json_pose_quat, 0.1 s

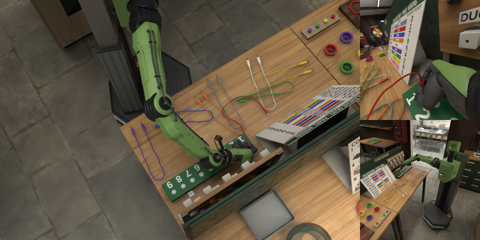R 396 -618 851, 36 61 -71, 87 -49 2, 0, tips 19 37 104, 19 57 107, 6 45 63, -10 43 56. Base. Camera 135 -1114 2512, 0 36 -93, 99 -15 -6
{"arm": {"position": [0.396, -0.618, 0.851], "rotation": [0.185, -0.796, -0.469, -0.334], "gripper": 0.000, "thumb": [0.019, 0.037, 0.104], "index": [0.019, 0.057, 0.107], "middle": [0.006, 0.045, 0.063], "ring": [-0.010, 0.043, 0.056]}, "base": [0.000, 0.000, 0.000]}

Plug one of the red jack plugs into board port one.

{"arm": {"position": [0.396, -0.618, 0.850], "rotation": [0.185, -0.797, -0.468, -0.334], "thumb": [0.019, 0.045, 0.100], "index": [0.021, 0.047, 0.101]}}
